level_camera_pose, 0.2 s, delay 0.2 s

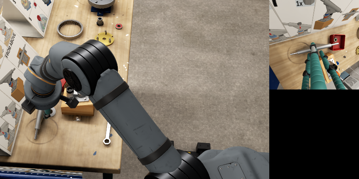R -238 1026 752, -17 93 33, -41 -37 83, 42. Camera 1076, 4 77 63, 100 -5 0
R440757438483593533459463583042

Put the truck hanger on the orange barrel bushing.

R440758439483593533458463583042
